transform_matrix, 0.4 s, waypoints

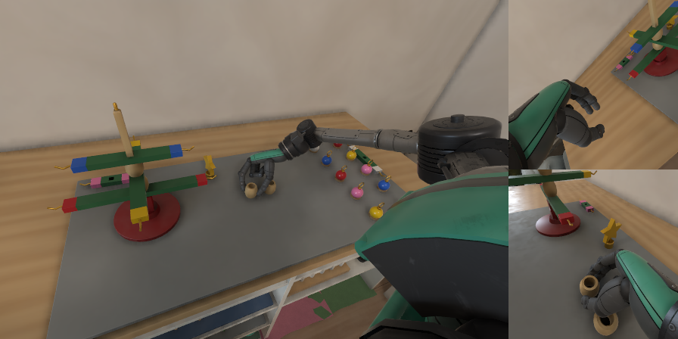R 474 -393 35, -27 51 -82, 89 46 0, 30, tips 15 24 125, 24 69 125, 6 68 125, -10 40 59, -22 40 54. L 524 200 308, 1 -1 -100, -85 52 -1, 26, tips 15 -27 124, 24 -67 125, 6 -68 125, -10 -40 66, -22 -39 60. Base. Head -40 34. Camera 134 -57 520, 54 -53 -65, -64 -77 10
right matrix: -0.375 0.888 -0.267 0.474 0.728 0.461 0.508 -0.393 0.574 -0.004 -0.819 0.035; gripper: 0.030; thumb: 0.015 0.024 0.125; index: 0.024 0.069 0.125; middle: 0.006 0.068 0.125; ring: -0.010 0.040 0.059; little: -0.022 0.040 0.054
left matrix: -0.523 -0.852 0.005 0.524 -0.852 0.523 -0.005 0.200 0.002 -0.007 -1.000 0.308; gripper: 0.026; thumb: 0.015 -0.027 0.124; index: 0.024 -0.067 0.125; middle: 0.006 -0.068 0.125; ring: -0.010 -0.040 0.066; little: -0.022 -0.039 0.060
base: 0.000 0.000 0.000
head: -0.698 0.599

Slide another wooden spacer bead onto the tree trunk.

right matrix: -0.375 0.888 -0.267 0.475 0.728 0.461 0.508 -0.390 0.574 -0.004 -0.819 0.064; gripper: 0.016; thumb: 0.016 0.032 0.123; index: 0.024 0.065 0.126; middle: 0.006 0.064 0.124; ring: -0.010 0.041 0.058; little: -0.022 0.041 0.052
left thumb: 0.016 -0.026 0.125; index: 0.024 -0.067 0.126; ring: -0.010 -0.040 0.065; little: -0.021 -0.039 0.060
base: 0.000 0.000 0.001
head: -0.698 0.598
